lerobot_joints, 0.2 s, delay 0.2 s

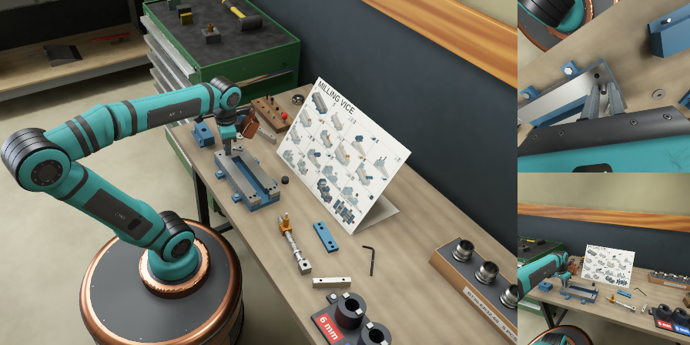R joints -12 -32 134 0 78 28, 324 57 879, 1 0 -100, 27 96 0, 17. Camera -142 -941 1842, 36 62 -70, 87 -50 1
{"j1.pos": -12.3, "j2.pos": -32.2, "j3.pos": 133.7, "j4.pos": -0.2, "j5.pos": 78.2, "j6.pos": 28.1, "grip.pos": 15}

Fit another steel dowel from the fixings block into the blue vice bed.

{"j1.pos": -12.8, "j2.pos": -32.7, "j3.pos": 131.8, "j4.pos": -0.2, "j5.pos": 80.5, "j6.pos": 28.5, "grip.pos": 15}
